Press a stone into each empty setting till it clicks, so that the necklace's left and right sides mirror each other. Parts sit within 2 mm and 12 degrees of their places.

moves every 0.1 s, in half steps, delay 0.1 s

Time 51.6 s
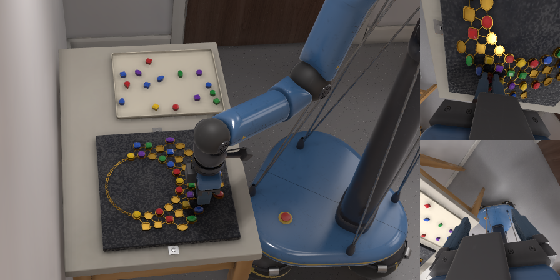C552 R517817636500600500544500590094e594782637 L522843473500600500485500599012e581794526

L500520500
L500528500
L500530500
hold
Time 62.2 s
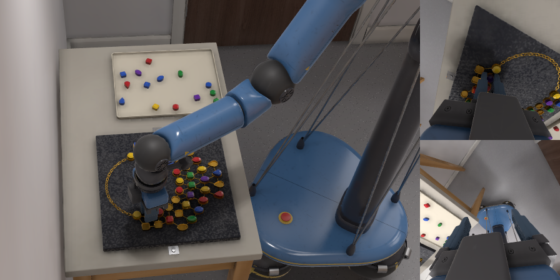C552 R518817636500600500544500590094e594782637 L492844461500600500461500592015e555780509

L500502500501500499510
L499498501501500499504
hold
hold
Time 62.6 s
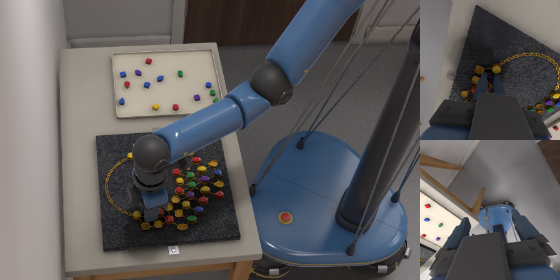C552 R517817635500600500544500590094e593782637 L492844461500600500461500592024e556781509

L501496501
L501488501
L501482499
hold
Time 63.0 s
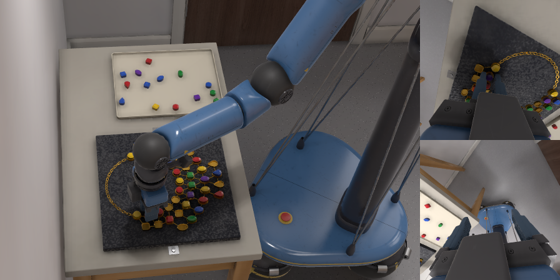C552 R517817636500600500544500590094e594782637 L492842461500600500461500592019e556781509

L500496500
L500498500500500500487
hold
hold
